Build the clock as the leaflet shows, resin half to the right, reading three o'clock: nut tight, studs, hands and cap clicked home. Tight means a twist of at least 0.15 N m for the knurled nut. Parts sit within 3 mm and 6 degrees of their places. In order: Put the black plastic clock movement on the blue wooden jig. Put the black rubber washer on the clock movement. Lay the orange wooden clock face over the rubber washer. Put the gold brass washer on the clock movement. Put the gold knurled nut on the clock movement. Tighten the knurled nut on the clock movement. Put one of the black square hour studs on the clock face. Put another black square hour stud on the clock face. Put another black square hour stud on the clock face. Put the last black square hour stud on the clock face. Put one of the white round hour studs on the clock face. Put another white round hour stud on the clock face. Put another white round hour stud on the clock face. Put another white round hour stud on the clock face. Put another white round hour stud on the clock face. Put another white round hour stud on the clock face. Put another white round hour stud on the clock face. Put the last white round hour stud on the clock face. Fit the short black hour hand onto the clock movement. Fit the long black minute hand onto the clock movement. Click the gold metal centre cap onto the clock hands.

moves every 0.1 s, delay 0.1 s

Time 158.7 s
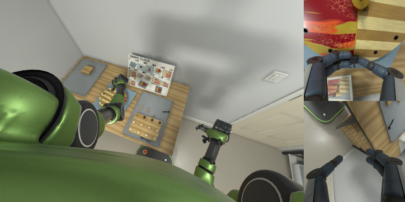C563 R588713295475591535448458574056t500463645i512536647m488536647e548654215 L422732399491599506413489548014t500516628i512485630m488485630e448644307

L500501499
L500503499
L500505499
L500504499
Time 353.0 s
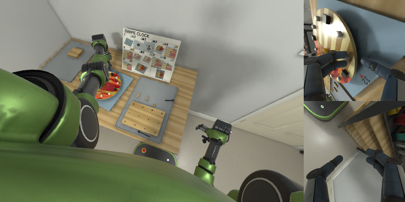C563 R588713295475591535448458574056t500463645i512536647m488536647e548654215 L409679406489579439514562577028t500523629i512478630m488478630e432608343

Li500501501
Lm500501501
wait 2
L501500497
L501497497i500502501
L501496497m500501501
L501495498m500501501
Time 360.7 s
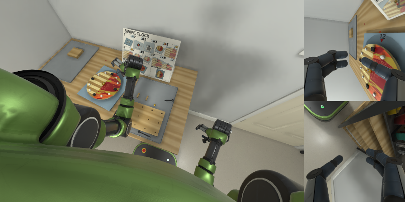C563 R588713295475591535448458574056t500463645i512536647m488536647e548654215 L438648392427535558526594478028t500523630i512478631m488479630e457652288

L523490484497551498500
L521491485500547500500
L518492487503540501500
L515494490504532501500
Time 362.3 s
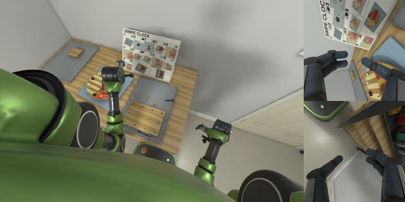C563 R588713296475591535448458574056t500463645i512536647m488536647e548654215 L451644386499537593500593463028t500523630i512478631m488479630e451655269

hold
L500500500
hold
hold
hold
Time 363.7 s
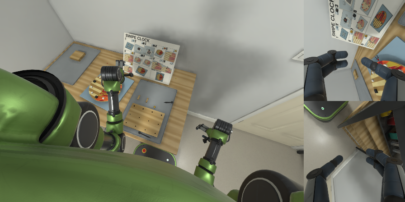C563 R588711295475591535448458574056t500463645i512536647m488536647e548654215 L451643386499537593500593463028t500523630i512478631m488479630e451655270

R500470500e500471500 L500470499e500471501
R499470499e500471500 L500469499e500471501
R499471499e500471500 L500471499e500471500
R499471499e500471500 L500471499e500471500
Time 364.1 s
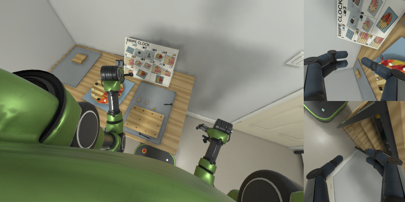C563 R588711296475591535448458574056t500463645i512536647m488536647e548654215 L451642386499537593500593463028t500523630i512478631m488479630e451655270

R500471499e500471500 L500472499e500471499
R500470499e500471500 L500470499e500471500
R500471499e500471500 L500471498e500471500
R500472499e500471500 L500471498e500471500
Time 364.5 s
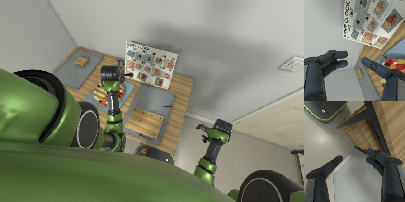C563 R588711296475591534448458574056t500463645i512536647m488536647e548654215 L451643386499537593500593463028t500523630i512478631m488479630e451655270

R500471499e500471500 L499470499e500471500
R500471499e500471501 L499470499e500471500
R500473499e500471500 L499473499e500471498
R500479499e500473500 L500479499e500473496
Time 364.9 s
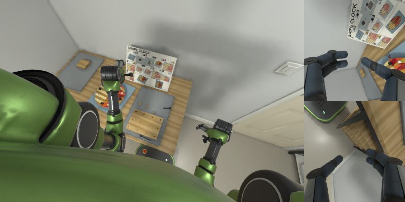C563 R588711296475591535448458574056t500463645i512536647m488536647e548654215 L451642386499537593500593463028t500523630i512478631m488479630e451655270

hold
hold
hold
hold
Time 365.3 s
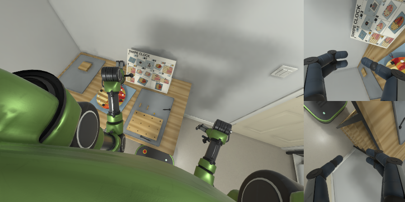C563 R588713296475591535448458574056t500463645i512536647m488536647e548654215 L451644386499537593500593463028t500523630i512478631m488479630e451655269

L506504495498507500500
L514510491496516501500
L525519486492527501500
L534527482490536502500
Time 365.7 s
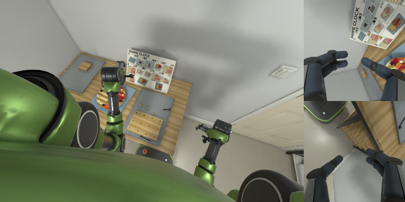C563 R588713295475591535448458574056t500463645i512536647m488536647e548654215 L453645385504539592498592461028t500523630i512478631m488479630e451655268

L541533479489544503500
L545536478490548504500
R500499500 L548537477492551504500
L549538477494552504500
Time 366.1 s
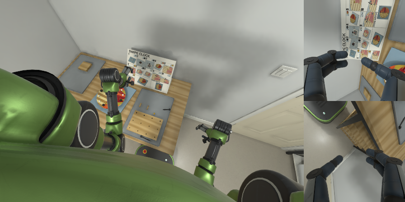C563 R588713296475591535448458574056t500463645i512536647m488536647e548654215 L465655379539549578477587457028t500523630i512478631m488479630e451655268

L550538477496552504500
L550539477497552504500
L551539477497552506500
L551538478497552509500
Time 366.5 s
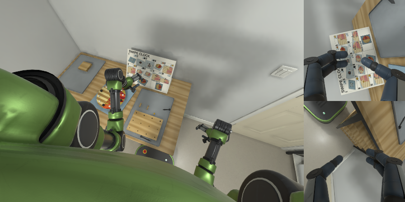C563 R588713296475591534448458574056t500463645i512536647m488536647e548654215 L481667372571555545453584471028t500523630i512478631m488479630e451655272

L551537478498550514500
L550535479499549518500
L550534479502547522500
L550534479504547523500
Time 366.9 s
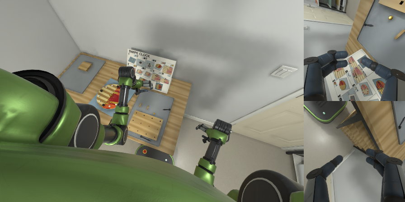C563 R588713296475591534448458574056t500463645i512536647m488536647e548654215 L497680364576565502435576500028t500523630i512478631m488479630e454654281

L550534478507546523500
L549536478509546522500
L549538478511547518500
L548541478512548515500
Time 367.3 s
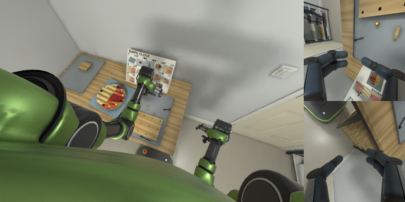C563 R588713295475591534448458574056t500463645i512536647m488536647e548654215 L512691358552581473428558539028t500523630i512478631m488479630e461651288

L546544478513548511500
L544544479513547509500
L539541480512543507500
L534536483511537505500
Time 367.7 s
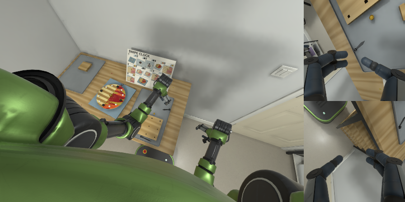C563 R588713295475591534448458574056t500463645i512536647m488536647e548654215 L526704351522591465451542577028t500523630i512478631m488479630e469650288

L524530488508527502500
L515525492505517501500
L507518496
hold
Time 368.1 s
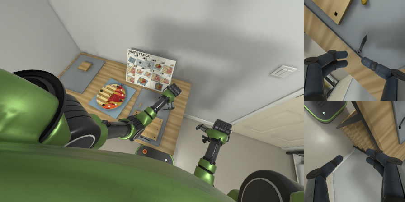C563 R588713296475591535448458574056t500463645i512536647m488536647e548654215 L534715347506595469479532592028t500523630i512478631m488479630e473649287

L500504499
hold
hold
hold
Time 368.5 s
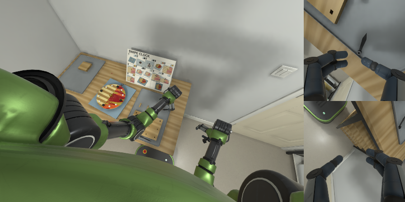C563 R588713295475591535448458574056t500463645i512536647m488536647e548654215 L535718347506595469481531593028t500523630i512478631m488479630e474649287

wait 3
L501509501501499499500t500495500i500505500m500505500
L503519502
L503526503t500495500i500505500m500505500
L503527502t500498499i500501499m500501499
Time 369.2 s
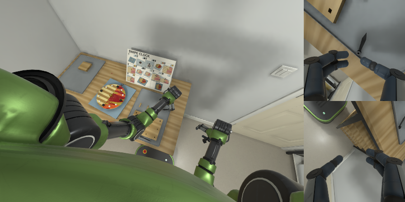C563 R588713296475591535448457574056t500463645i512536647m488536647e548654215 L535720347506595470481531593022t500520630i512481631m488481631e474649287

L501523501t500494497i500504498m500504498
L500518500t500498499i500502499m500502499
L499511499t500494498i500505499m500504499
Lt500501502i500500501m500500501
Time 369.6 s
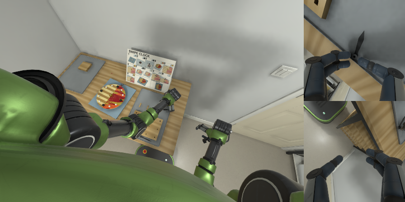C563 R588713295475591535448458574056t500463645i512536647m488536647e548654215 L536728348506595470481531593014t500515628i512484629m488485629e476648289

Lt500498500i500501500m500501500
L499500499500499500500t500503502i500499501m500499501
Lt500502501m500499501
hold
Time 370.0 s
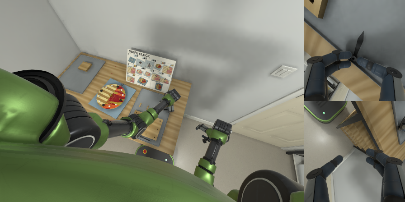C563 R588713295475591535448457574056t500463645i512536647m488536647e548654215 L536729348507595470481531593011t500514628i512486630m488486630e476648289

Lt500496501i500503501m500503501
L500500500i500504500m500505500
Lt500495500i500505500m500505500
L500499500t500495500i500505500m500505500
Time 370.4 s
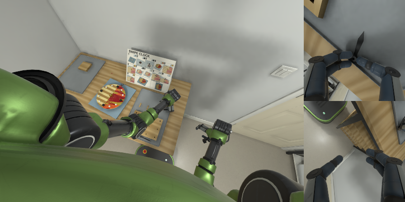C563 R588713296475591535448457574056t500463645i512536647m488536647e548654215 L536729348507595470480531593007t500512630i512488631m488488631e476648289

Lt500495500i500505500m500505500
Lt500500499i500505500m500500501
Lt500499499i500503499m500501499
Lt500497498i500501498m500503498
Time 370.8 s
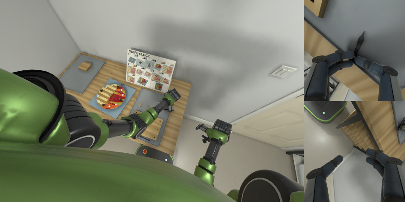C563 R588713296475591535448457574056t500463645i512536647m488536647e548654215 L536729348507595470480531593002t500510630i512492631m488490631e477648289

Lt500495498i500501498m500504498
Lt500496498m500503498
L499501499t500497499
hold
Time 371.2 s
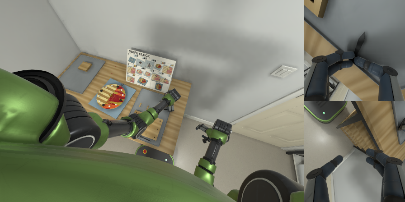C563 R588713296475591535448457574056t500463645i512536647m488536647e548654215 L536729348507595470480531593001t500508629i512491631m488490631e477648289

hold
hold
hold
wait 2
L499499499
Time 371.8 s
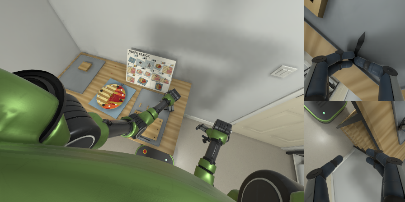C563 R588713296475591535448457574056t500463645i512536647m488536647e548654215 L536729348507595470480531593001t500508629i512491631m488489631e477648289

L499496499
L499493499
L500489500m500505498
L498483500500499500500
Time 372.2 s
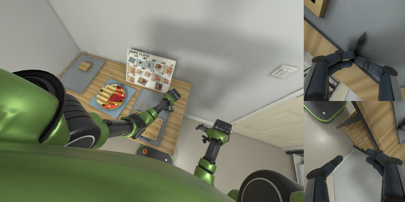C563 R588713295475591535448458574056t500463645i512536647m488536647e548654215 L536728348507595470480531593001t500508629i512491631m488489631e476648289

L494477500500496500500
L482469503499487500500
L469461506498477500500
L453452509498465499500
